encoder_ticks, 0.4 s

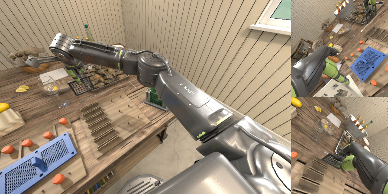R joints 97 -4 -84 52 65 -71 45, 631 95 219, 2 -2 -100, 97 24 2, 0, tips 15 40 124, 24 53 125, 6 53 125, -10 41 58, -21 40 53. L joints 113 92 -71 118 -87 94 -154, 353 415 323, 1 -1 -100, -100 0 -1, 96, tips 15 12 123, 21 -106 124, 4 -106 125, -13 -107 122, -28 -104 102. Torso joints 331. Base. Camera 95 -29 543, 64 -30 -71, -42 -91 0
3151,2000,1091,2640,2788,1235,2562,0,15,40,124,24,53,125,6,53,125,-10,41,58,-21,40,53,3335,3096,1241,3390,1058,3116,297,96,15,12,123,21,-106,124,4,-106,125,-13,-107,122,-28,-104,102,331,0,0,2048

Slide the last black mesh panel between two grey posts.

3142,2204,1107,2862,2813,1227,2534,0,17,58,116,21,44,121,5,44,120,-10,42,57,-21,41,51,3333,3099,1240,3391,1057,3113,296,96,15,12,123,21,-106,124,4,-106,125,-13,-107,122,-28,-104,102,332,0,0,2048
